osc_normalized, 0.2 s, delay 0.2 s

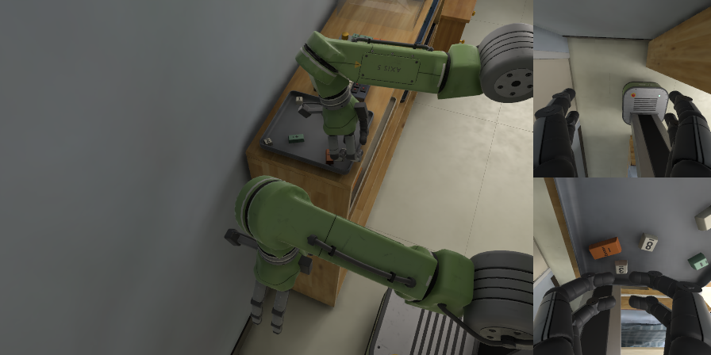R 409 -107 26, -31 -3 -95, 10 -100 0, 17, tips 18 -17 130, 18 16 130, -18 16 130, -18 -17 130. L 419 242 63, 0 0 -100, 0 -100 0, 126, tips 18 74 147, 18 -74 147, -18 -74 147, -18 74 147. Base. Camera 284 452 749, 31 -48 -82, -90 -43 -9

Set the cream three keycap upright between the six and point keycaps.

[-0.003, 0.005, -0.065, 0.000, 0.000, 0.000, 0.72, 0.000, 0.000, 0.000, 0.000, 0.000, 0.000, 0.000, 0.000, 0.000, 0.000, 0.000, 0.000, 0.000, 0.000, 0.000, 0.000, 0.000, 0.000, -1.00, 0.000, 0.000, 0.000, 0.000, 0.000, 0.000, 0.000, 0.000, 0.000, 0.000, 0.000, 0.000, 0.000, 0.000, 0.000]
